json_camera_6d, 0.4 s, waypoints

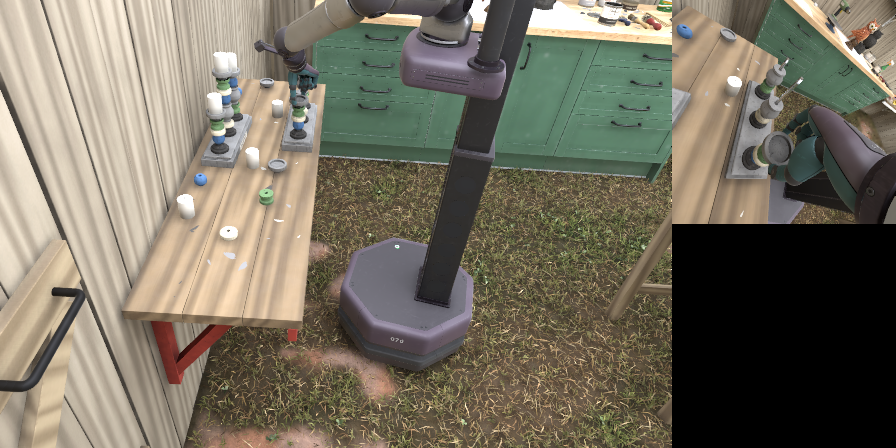R -115 -395 1486, -7 77 64, 37 -57 73, 34, tips 15 12 124, 15 78 125, 7 45 63, -10 43 56, -22 42 51. Base. Camera 1625, 6 -77 -64
{"arm": {"position": [-0.115, -0.395, 1.486], "rotation": [-0.928, -0.285, 0.242, 0.367, -0.573, 0.733], "gripper": 0.034, "thumb": [0.015, 0.012, 0.124], "index": [0.015, 0.078, 0.125], "middle": [0.007, 0.045, 0.063], "ring": [-0.010, 0.043, 0.056], "little": [-0.022, 0.042, 0.051]}, "base": [0.000, 0.000, 0.000]}

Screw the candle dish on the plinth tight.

{"arm": {"position": [-0.115, -0.395, 1.485], "rotation": [-0.182, -0.636, 0.750, 0.982, -0.070, 0.178], "gripper": 0.019, "thumb": [0.016, 0.030, 0.122], "index": [0.017, 0.060, 0.122], "middle": [0.007, 0.045, 0.063], "ring": [-0.010, 0.043, 0.056], "little": [-0.021, 0.041, 0.052]}, "base": [0.000, 0.000, 0.000]}
